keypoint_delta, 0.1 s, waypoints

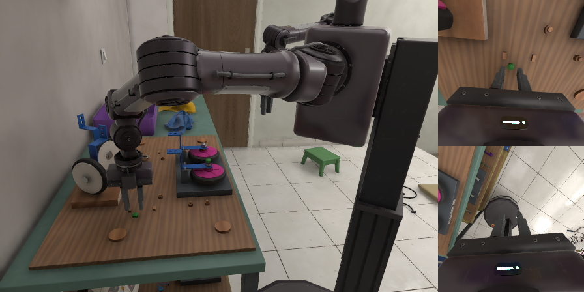R 197 346 1157, 0 100 0, 71 0 70, 26. L -222 480 684, 0 100 0, 99 0 15, 26. Base. Camera 531, 1 40 92, 100 -2 0

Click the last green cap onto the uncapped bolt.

R500500500500500500500500500 L500524500499501499499500500 B500500500
